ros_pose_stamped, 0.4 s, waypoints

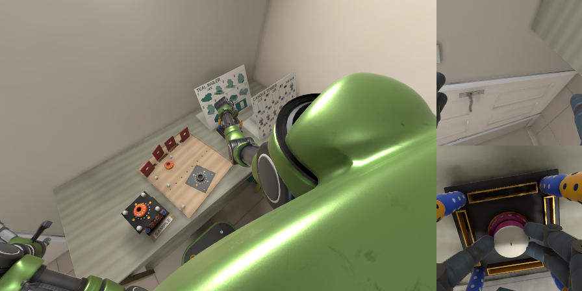R 568 -547 53, -2 4 -100, 8 100 3, 30, tips 0 -24 145, 12 24 147, -12 24 147. L 524 426 301, 80 37 -47, -43 -20 -88, 126, tips 0 75 145, 12 -74 147, -12 -74 147. Base. Head -40 57. Camera 88 -45 901, 41 -34 -84, -64 -77 0
right_pose: {position: {x: 0.5681, y: -0.5472, z: 0.0535}, orientation: {x: -0.042, y: -0.999, z: -0.018, w: 0.012}}
right_gripper: {position: 0.0302}
right_thumb: {thumb_x: 0.0000, thumb_y: -0.0235, thumb_z: 0.1452}
right_index: {index_x: 0.0115, index_y: 0.0237, index_z: 0.1466}
right_middle: {middle_x: -0.0115, middle_y: 0.0240, middle_z: 0.1465}
left_pose: {position: {x: 0.5242, y: 0.4263, z: 0.3010}, orientation: {x: -0.722, y: 0.464, z: -0.277, w: 0.432}}
left_gripper: {position: 0.1261}
left_thumb: {thumb_x: 0.0000, thumb_y: 0.0752, thumb_z: 0.1454}
left_index: {index_x: 0.0115, index_y: -0.0741, index_z: 0.1465}
left_middle: {middle_x: -0.0115, middle_y: -0.0741, middle_z: 0.1465}
base: {forward: 0.0000, left: 0.0000, turn_left: 0.000}
head: {pan: -0.690, tilt: 1.000}

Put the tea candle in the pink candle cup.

right_pose: {position: {x: 0.5683, y: -0.5470, z: 0.0474}, orientation: {x: -0.042, y: -0.999, z: -0.017, w: 0.011}}
right_gripper: {position: 0.0153}
right_thumb: {thumb_x: 0.0000, thumb_y: -0.0195, thumb_z: 0.1442}
right_index: {index_x: 0.0115, index_y: 0.0196, index_z: 0.1456}
right_middle: {middle_x: -0.0115, middle_y: 0.0199, middle_z: 0.1454}
left_pose: {position: {x: 0.5240, y: 0.4262, z: 0.3011}, orientation: {x: -0.722, y: 0.464, z: -0.277, w: 0.432}}
base: {forward: -0.0001, left: 0.0000, turn_left: 0.000}
head: {pan: -0.687, tilt: 0.997}
